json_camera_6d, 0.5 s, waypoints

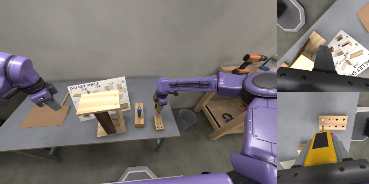R 142 100 686, 1 67 74, 23 72 -65, 46. L -373 68 448, 0 67 74, -65 -56 51, 0. Base. Camera 762, 0 -67 -74
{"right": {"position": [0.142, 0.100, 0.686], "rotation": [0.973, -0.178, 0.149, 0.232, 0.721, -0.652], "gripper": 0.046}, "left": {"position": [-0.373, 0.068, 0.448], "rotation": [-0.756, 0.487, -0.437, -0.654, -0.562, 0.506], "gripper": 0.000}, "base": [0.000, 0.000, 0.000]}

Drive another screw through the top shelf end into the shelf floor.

{"right": {"position": [0.142, 0.101, 0.687], "rotation": [0.973, -0.178, 0.149, 0.232, 0.720, -0.654], "gripper": 0.036}, "left": {"position": [-0.373, 0.068, 0.449], "rotation": [-0.756, 0.487, -0.438, -0.655, -0.562, 0.506], "gripper": 0.005}, "base": [0.000, 0.000, 0.000]}
